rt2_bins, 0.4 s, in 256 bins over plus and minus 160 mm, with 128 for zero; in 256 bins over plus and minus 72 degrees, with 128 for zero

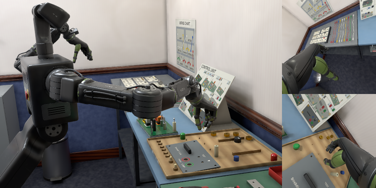R 589 -275 99, 0 -1 -100, 98 20 0, 27, tips 15 26 124, 23 67 125, 6 68 125, -10 40 66, -21 39 60. L 300 501 321, -1 0 -100, -94 -35 1, 96, tips 15 12 123, 21 -106 124, 4 -106 125, -13 -107 122, -28 -104 102. Base. Camera -176 -1339 579, 40 88 -25, 90 -42 -5

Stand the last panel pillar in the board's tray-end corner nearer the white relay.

0 111 68 123 128 129 111 183 128 128 128 128 128 128 128 128 128 128 128 128 128 128 128 128 128 128 128 128 128 0 128 128 128 128 128 128 128 128 128 128 128 128 128 128 128 128 128 128
